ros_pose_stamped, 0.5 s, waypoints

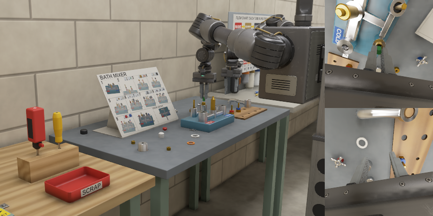R 580 -391 940, 0 0 -100, -97 -25 0, 46. L 544 -66 950, 0 0 -100, 97 25 0, 11. Base. Camera -497 1469 1304, 64 -74 -22, -76 -65 1
right_pose: {position: {x: 0.5797, y: -0.3913, z: 0.9399}, orientation: {x: 0.792, y: -0.611, z: 0.001, w: 0.001}}
right_gripper: {position: 0.0462}
left_pose: {position: {x: 0.5437, y: -0.0659, z: 0.9502}, orientation: {x: -0.612, y: -0.791, z: -0.001, w: 0.002}}
left_gripper: {position: 0.0107}
base: {forward: 0.0000, left: 0.0000, turn_left: 0.000}

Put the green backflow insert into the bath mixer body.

right_pose: {position: {x: 0.5793, y: -0.3918, z: 0.9399}, orientation: {x: 0.792, y: -0.611, z: 0.001, w: 0.001}}
left_pose: {position: {x: 0.5453, y: -0.0669, z: 0.9478}, orientation: {x: -0.613, y: -0.790, z: -0.001, w: 0.002}}
left_gripper: {position: 0.0061}
